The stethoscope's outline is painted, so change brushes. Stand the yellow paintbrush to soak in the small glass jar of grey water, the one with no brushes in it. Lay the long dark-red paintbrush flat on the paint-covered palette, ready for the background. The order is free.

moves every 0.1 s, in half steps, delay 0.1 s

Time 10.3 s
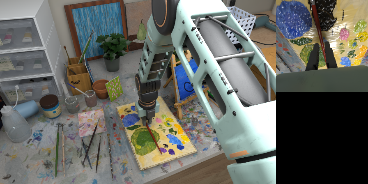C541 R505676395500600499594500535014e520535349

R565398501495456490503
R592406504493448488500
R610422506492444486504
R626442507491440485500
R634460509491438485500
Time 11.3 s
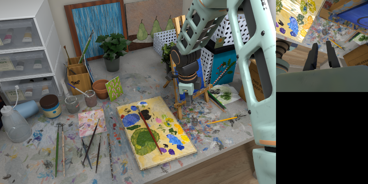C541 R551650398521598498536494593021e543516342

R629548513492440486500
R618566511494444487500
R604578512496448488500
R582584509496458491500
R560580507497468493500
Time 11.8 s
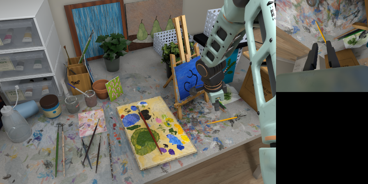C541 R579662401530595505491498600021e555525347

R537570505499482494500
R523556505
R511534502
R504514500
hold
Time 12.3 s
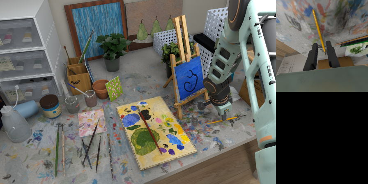C541 R588677403533594508476500597021e557538353

hold
hold
R504512500500500500496
R507524500
R509530501
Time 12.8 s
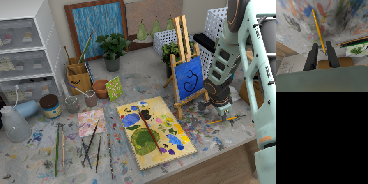C541 R588678403533594508476500597021e557538353

R504526500
R503516499
hold
hold
hold
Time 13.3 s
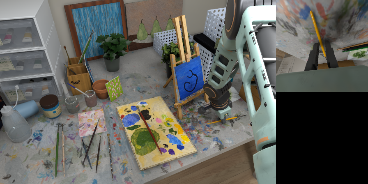C541 R589682403533594508476500597017e558543354

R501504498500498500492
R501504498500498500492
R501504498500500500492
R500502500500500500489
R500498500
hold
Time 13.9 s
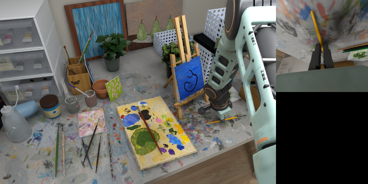C541 R589683403533594508476500597006e557543354

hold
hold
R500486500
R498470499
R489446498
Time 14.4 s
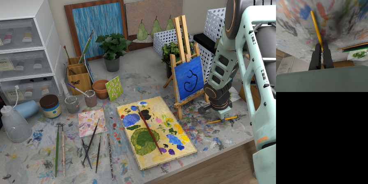C541 R589682403533594508475500597006e557543354

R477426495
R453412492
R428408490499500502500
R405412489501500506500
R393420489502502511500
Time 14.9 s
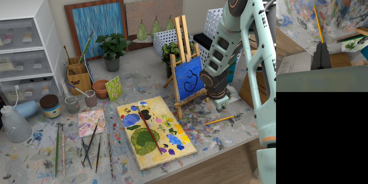C541 R580664401532594509476499597000e554528349

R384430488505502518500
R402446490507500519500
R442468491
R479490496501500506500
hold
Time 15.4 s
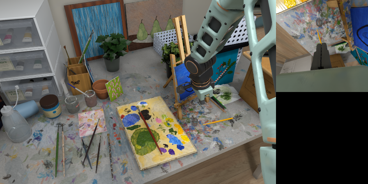C541 R560652399523597513476493597000e549514341

hold
hold
R518508502499500497522
R537520502
R562538504497500493500
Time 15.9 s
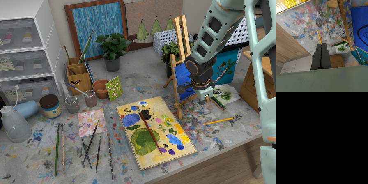C541 R561653399523597512476494597000e550515341

R575554505496500491500
R579568506496500488500
R575576505496500488500
R562572504496500491500
R548564502498500492500
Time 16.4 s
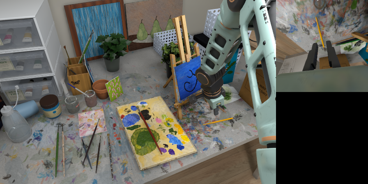C541 R578667400530595509476498597022e553526348

R531552503499500494500
R521540501
R509524501
R504510500
hold
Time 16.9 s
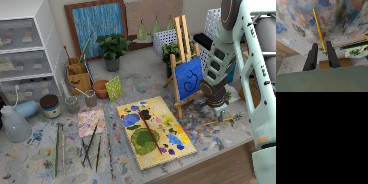C541 R584677401533594508476500597022e554537353

hold
R504512500500498500495
R506526502
R508532503
R506528502501500498500
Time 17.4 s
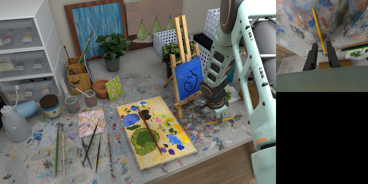C541 R584680401533594508475500597022e554539353

R502516501
R500508500
hold
hold
R498504499499500502492
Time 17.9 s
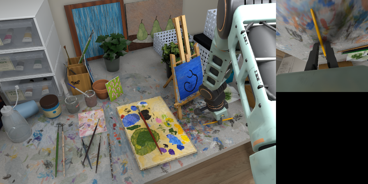C541 R585682401534594508476500597017e553542354

R498504499499500502492
R497504501500500500484
hold
R498504499
hold
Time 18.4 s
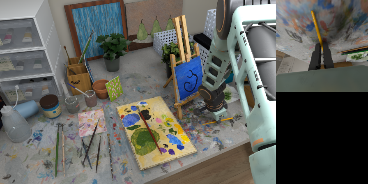C541 R584683402534594508475500597006e553542355

hold
hold
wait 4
R498500499
hold
hold
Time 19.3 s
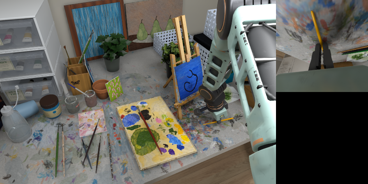C541 R585683401534594508476500597006e553542355

R498488499
R499474497
R501450498
R498432499
R478414498
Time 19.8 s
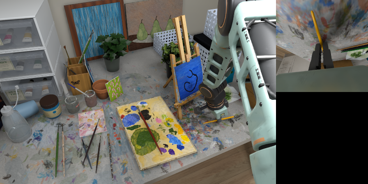C541 R585679401534594508475500597006e553539353

R452408493
R424410489
R403420488499500502500
R387432487504500509500
R380440487505500518500
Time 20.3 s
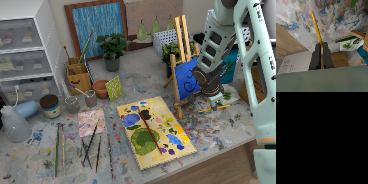C541 R575661400534594509475500597006e548522346

R375448487508500524500
R373450488509502530500
R370454488511502531500
R369456490512502534500
R366458491513502535500
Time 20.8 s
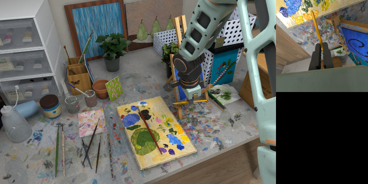C541 R545648397516598515477489597006e544509338

R365460492514502537500
R362460493514500537500
R362462493515500540500
R361464495515500540500
R363464496516502541500
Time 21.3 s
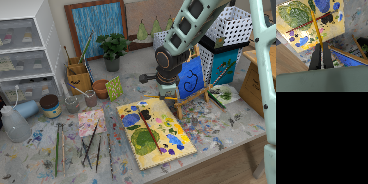C541 R514639395489596525483473595006e544503332

R362464497516502541500
R360466496516502541500
R362468497515502540500
R361470499515502540500
R360470501515500540500
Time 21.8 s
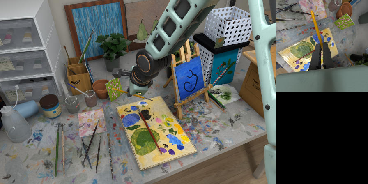C541 R483631394461585537495458591006e542502331

R361470502516500541500
R361474502515500540500
R365476504516502539500
R364480508514502537500
R362486512515502536500e445558534
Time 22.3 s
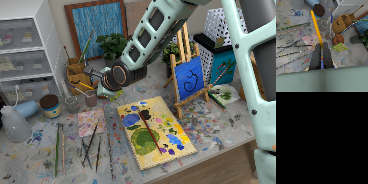C541 R452625395438564546511449585006e533509336

R363490517515502533500
R367498522513502532500
R371510532512500529500
R382522541511500528500
R409536549509502520500
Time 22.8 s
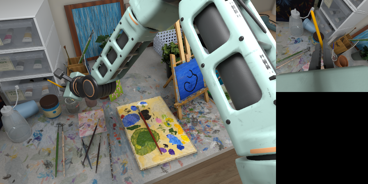C541 R420624399425542552525446580006e520525344

R436546552506502513500
R464544546
R482538539
R495524523
hold
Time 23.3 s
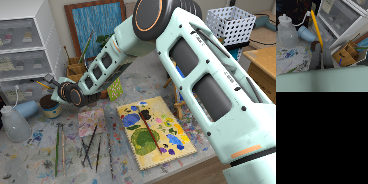C541 R406632409422532554531445578006e511544350

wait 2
R500500500
hold
R502508504
R508524514
R512542522502500501500e513550517
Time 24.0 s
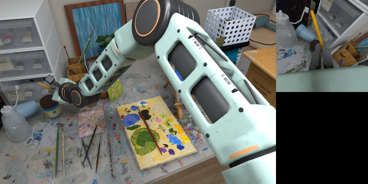C541 R406634411422532554531445578006e511546350

R514558526
R514562523
R512560522
R508550517
R509540513
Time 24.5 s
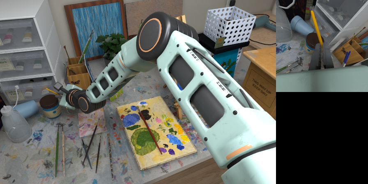C541 R408646416422531554531445577006e513558354

R506526509
R504514505
R501506503500500500513
hold
hold
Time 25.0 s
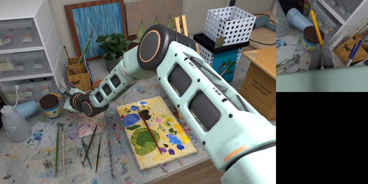C541 R410652418422531554531445577006e513564354

hold
hold
hold
hold
hold
R517492487
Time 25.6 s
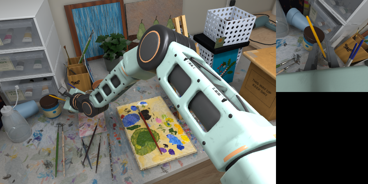C541 R409652418422531554531445577019e513564354

R539484473500500500515
R563474453
R580470437500500500538
R589472427e563432502
R592474423500500500540
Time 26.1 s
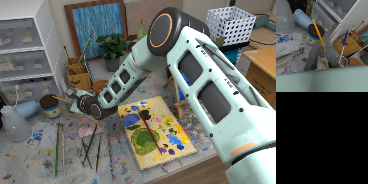C541 R421648409422531554531445577020e519555355

R577480431500500500540
R560484443500500500520
R536490466
hold
R504500498
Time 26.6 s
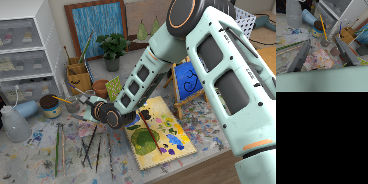C541 R435644397422531554531445577070e529544354

R500500500
hold
R502498501
R500498500
hold
